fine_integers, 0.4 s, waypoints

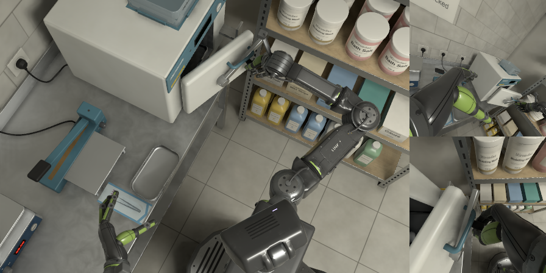R 328 -586 196, 62 23 -75, -23 -86 -46, 0, tips 17 42 122, 19 59 124, 5 49 122, -12 53 122, -28 55 109. L 367 52 455, -10 -92 -38, -99 13 -5, 96, tips 15 12 123, 21 -106 124, 4 -106 125, -13 -107 122, -28 -104 102. Camera 116 164 1553, 16 -31 -94, -89 -46 1
32840,-58584,19612,-25807,5269,-8380,0,1670,4223,12213,1925,5889,12409,479,4942,12201,-1240,5333,12197,-2788,5537,10891,36747,5188,45543,13588,-15993,9729,9600,1502,1196,12309,2112,-10563,12425,397,-10616,12531,-1257,-10692,12153,-2816,-10435,10223

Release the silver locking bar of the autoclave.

29312,-56465,19967,-25679,6769,-8769,0,1841,6491,11032,1960,4374,11793,483,4812,12132,-1241,5326,12199,-2780,5533,10892,36721,5197,45546,13586,-15997,9745,9600,1502,1195,12310,2112,-10563,12425,397,-10616,12531,-1257,-10692,12153,-2816,-10435,10223
